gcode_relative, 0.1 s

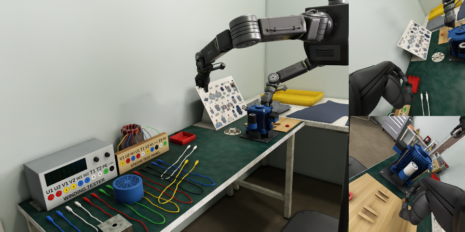R 443 -189 98, 1 -1 -100, 3 100 -1, 3, tips 14 27 90, 15 48 92, 6 37 54, -8 33 49, -18 33 44. L 507 321 320, 0 0 -100, -76 65 -1, 4, tips 14 -27 90, 15 -48 92, 5 -38 52, -9 -35 47, -18 -35 42. Base. Camera -338 1377 627, 68 -67 -29, -72 -69 -8

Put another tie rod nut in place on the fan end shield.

T1 G91 G1 X1.9 Y14.0 Z18.7 A-0.4 B0.2 C1.2 S0.0
T2 G91 G1 X0.0 Y0.0 Z0.0 A0.0 B0.0 C0.0 S0.0
